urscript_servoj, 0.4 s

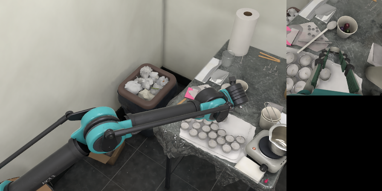R joints 29 63 102 27 67 -53, 1120 -433 43, 55 16 -82, 31 -95 2, 35. Camera 292 -620 993, 51 42 -75, 60 -80 -4
servoj([0.5132, 1.1063, 1.7867, 0.4649, 1.1625, -0.9332])
rq_move(178)

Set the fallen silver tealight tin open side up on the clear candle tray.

servoj([0.4862, 1.1247, 1.6720, 0.3023, 1.2050, -1.0807])
rq_move(186)
